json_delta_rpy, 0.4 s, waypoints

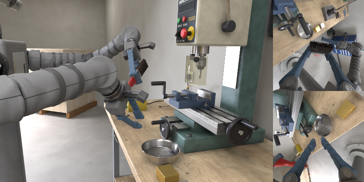R 516 -289 173, 56 41 -72, -41 -62 -67, 20. L 558 -118 302, -10 -69 -71, -52 -58 63, 49. Camera 320 -916 418, 28 94 -21, 96 -29 1

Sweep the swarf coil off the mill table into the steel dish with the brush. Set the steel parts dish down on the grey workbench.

{"right": {"position": {"x": -37.7, "y": 45.3, "z": 106.4}, "rotation": {"roll": -5.9, "pitch": -19.9, "yaw": 25.0}}, "left": {"position": {"x": 4.9, "y": 21.9, "z": 4.8}, "rotation": {"roll": 0.3, "pitch": 28.0, "yaw": 11.8}, "grip": 0.20}}
